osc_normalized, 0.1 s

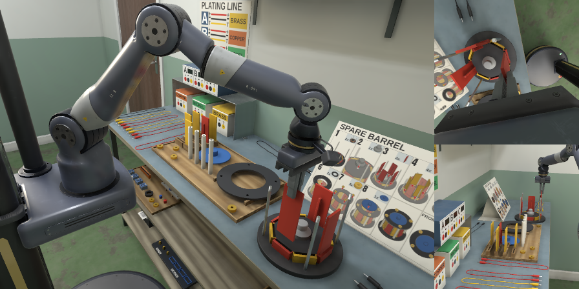R 415 -453 216, 0 0 -100, -100 0 0, 5. Base. Camera -72 -756 605, 56 70 -45, 79 -61 4

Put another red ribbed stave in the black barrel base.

[-0.005, 0.001, -0.048, 0.000, 0.000, 0.000, 1.00, 0.000, 0.000, 0.000]
